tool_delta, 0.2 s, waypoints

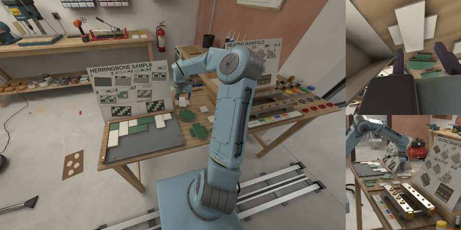R 40 474 588, 1 100 0, 100 -1 3, 59. Base. Head -15 47. Camera 533, 0 73 68, 100 0 0

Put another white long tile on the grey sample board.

R501499506500501500500 B500500500
